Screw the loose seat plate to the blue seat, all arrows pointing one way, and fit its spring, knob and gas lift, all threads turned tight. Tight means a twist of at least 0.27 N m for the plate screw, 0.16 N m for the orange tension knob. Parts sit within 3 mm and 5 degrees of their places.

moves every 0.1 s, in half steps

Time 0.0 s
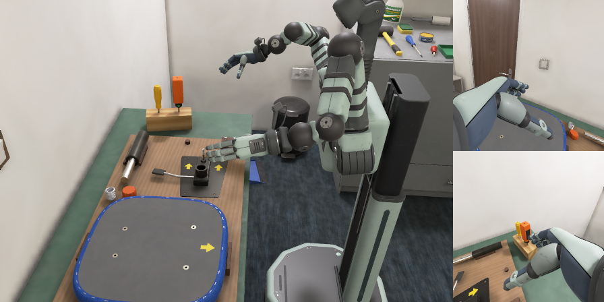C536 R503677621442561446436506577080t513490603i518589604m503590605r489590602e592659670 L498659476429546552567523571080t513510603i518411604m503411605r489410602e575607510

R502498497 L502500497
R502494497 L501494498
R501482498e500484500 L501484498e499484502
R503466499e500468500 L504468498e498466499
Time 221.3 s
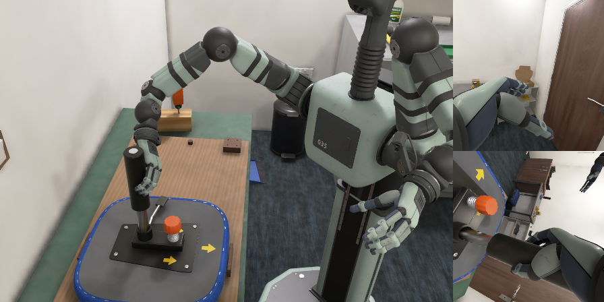C536 R445682458452570447571495429041t514511604i519565606m504565605r490561602e495609523 L558633382412547493504523597080t513510603i518411604m503411605r489410602e594581459

R505504503
R506504502
R506502502
R504504501
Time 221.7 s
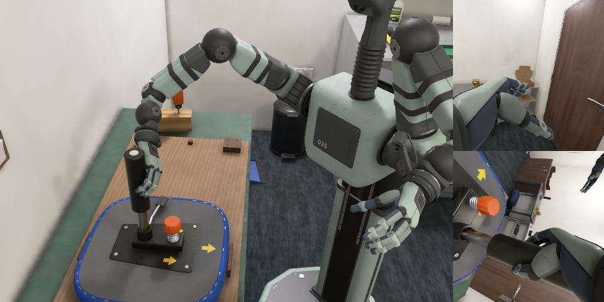C536 R446684458452570447571495429041t513511604i519565606m504565605r490561602e495610523 L558633382412546493504523597080t513510603i518411604m503411605r489410602e594581459

R503506502502500501500
hold
hold
hold
R503496502500500500500
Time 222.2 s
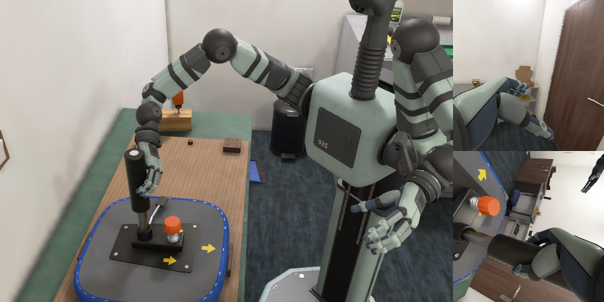C536 R446684458452570447571495429041t511511604i518565606m504565605r490562602e494611523 L558633382412546493504523597080t513510603i518411604m503411605r489410602e594581459

hold
R502496501
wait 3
R503494502
hold
hold
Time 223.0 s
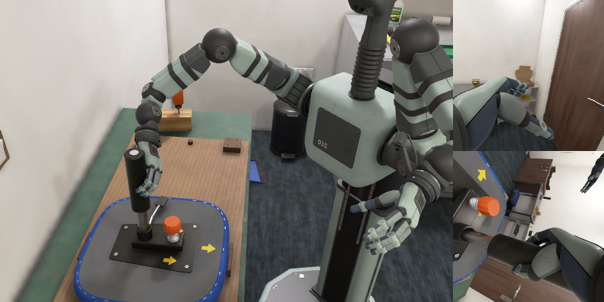C536 R446684459452570447571495429041t512511604i518565606m504565605r490562602e495610523 L558633382412547493504523597080t513510603i518411604m503411605r489410602e594581459

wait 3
Rt507551475i499461483m500488497
hold
R504498501500500500500t505541485i499469489m500491497r501498500
Rt501515498i499489498m500497499r500499500
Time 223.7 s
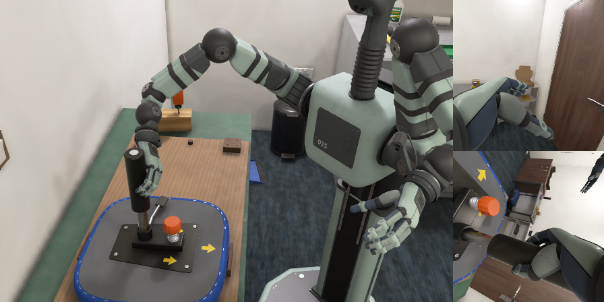C536 R446684459452570447571495429041t512511604i519565606m504565605r490562602e495610523 L558633382412546493504523597080t513510603i518411604m503411605r489410602e594581459

Rt499500500i499500500m501500500r500501500
Rt499500500i498501500m500501500
Rt499500500i499501500m500501500r500501500
Ri499501500m500501500r500501500
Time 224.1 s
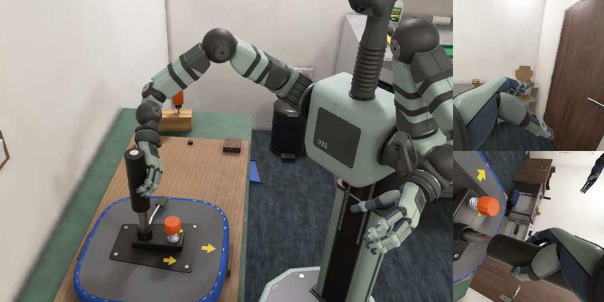C536 R446684459452570447571495429047t512508605i518568606m504567605r490563602e495610523 L558633382412546493504523597080t513510603i518411604m503411605r489410602e594581459

Rt500499499i499503500m500503500r500503500
Rt501496499i499506500m500506500r500507500
Rt501494499i500508499m499509500r500509500
Rt501494500i500509499m499511500r500511500
Rt500494500i500510499m499512500r500511500
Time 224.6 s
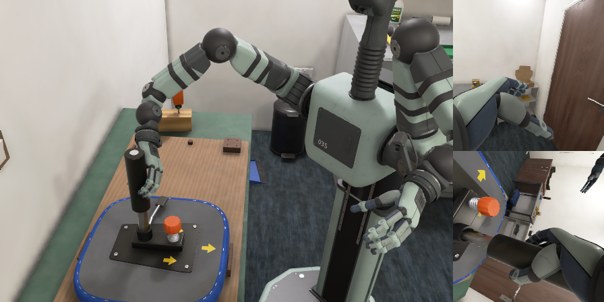C536 R446684459452570447571495429061t513503604i518576605m504576605r490573603e495610523 L558633382412546493504523597080t513510603i518411604m503411605r489410602e594581459

Rt500493501i500510500m500512500r500511500
Rt500494501i500508500r500508500
Ri500503500
R505498503t500499500i500499500m499500500
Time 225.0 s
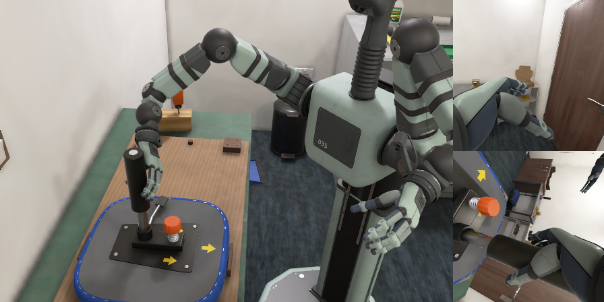C536 R446684459452570447571495429079t512495605i518587605m504587605r490584603e495610523 L558633382412546493504523597080t513510603i518411604m503411605r489410602e594581459

R515500514i500497500m500498500
R529500529
R547492548i500499500m500497500
R562484562
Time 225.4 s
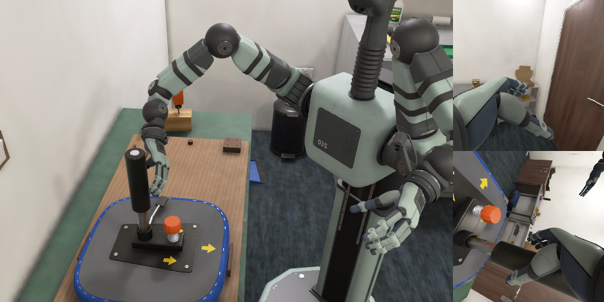C536 R451684464452570447571495429077t512495605i518584605m504585605r490584603e497606525 L558633382412547493504523597080t513510603i518411604m503411605r489410602e594581459

R575480571
R581478573
R576480567
R567484558
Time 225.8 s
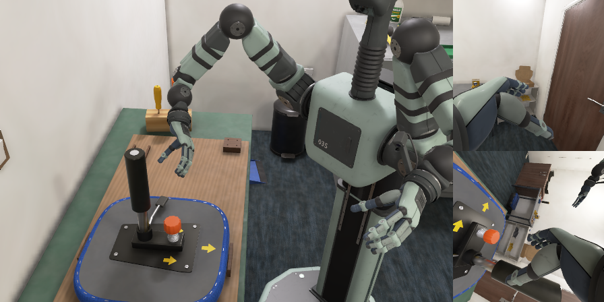C536 R466679479452570447570495429076t512495605i518584605m503584605r490584603e507595530 L558633382412546493504523597080t513510603i518411604m503411605r489410602e594581459

R552488544
R538490532
R522494517
hold
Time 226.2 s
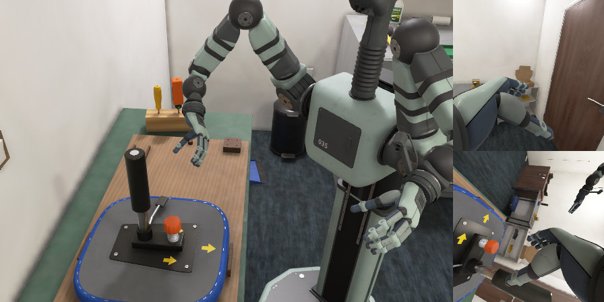C536 R475677486452570447570495429076t512495605i518584605m503584605r490584603e512591534 L558633382412546493504523597080t513510603i518411604m503411605r489410602e594582459

hold
hold
hold
hold
R501500503
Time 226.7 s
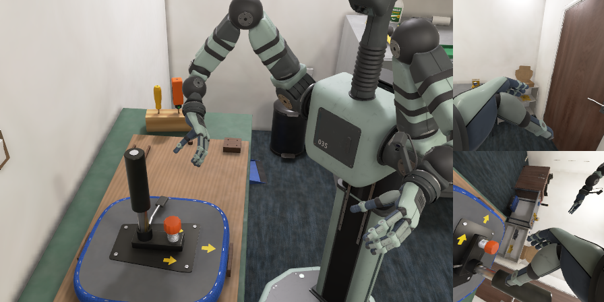C536 R475677486452570447571495429076t512495605i518584605m503584605r490584603e512591534 L558633382412547493504523597080t513510603i518411604m503411605r489410602e594581459

hold
hold
hold
hold
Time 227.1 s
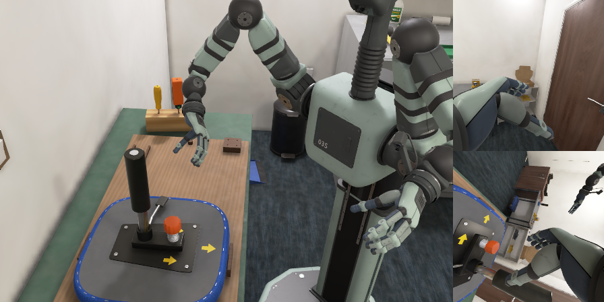C536 R474677487452570447571495429076t512495605i518584605m503584605r490584603e512591534 L558633382412546493504523597080t513510603i518411604m503411605r489410602e594581459

hold
hold
hold
hold
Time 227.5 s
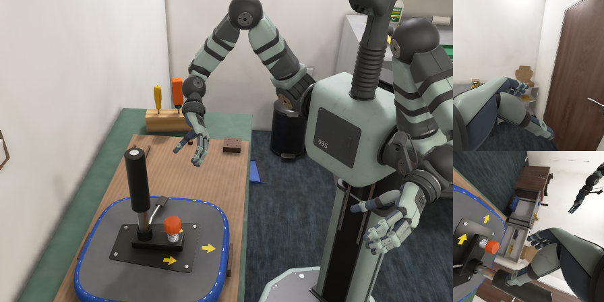C536 R474677486452570447571495429076t512495605i518584605m503584605r490584603e512591534 L558633382412546493504523597080t513510603i518411604m503411605r489410602e594581459

hold
hold
hold
hold
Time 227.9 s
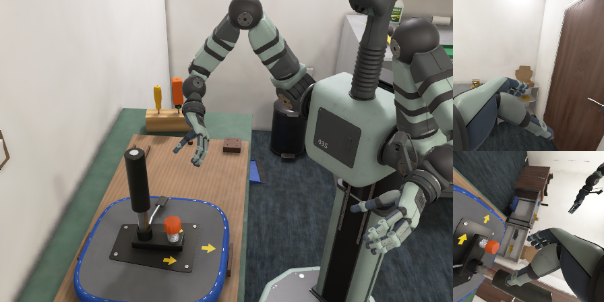C536 R474677486452570447571495429076t512495605i518584605m503584605r490584603e512591534 L558633382412546493504523597080t513510603i518411604m503411605r489410602e594581459

done
